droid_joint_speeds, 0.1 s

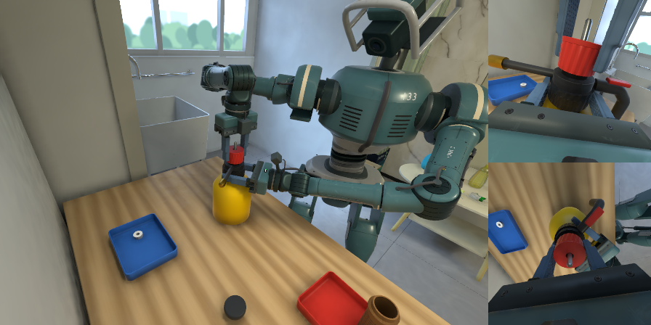R joints 40 91 -26 131 -80 100 164, 299 -358 226, 0 0 -100, -84 54 0, 50. L joints 65 -16 -107 78 -62 -20 -48, 300 -369 165, 9 -100 0, -100 -9 0, 67. Torso joints 433. Base. Camera 851 -161 534, -83 -25 -50, -33 94 7

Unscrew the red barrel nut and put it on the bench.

[0.03, -0.01, 0.04, 0.03, 0.01, 0.04, -0.79, 0.63, 0.01, 0.00, 0.00, 0.01, 0.01, -0.01, -0.01, 0.48, 0.000, 0.000, 0.000, 0.00]
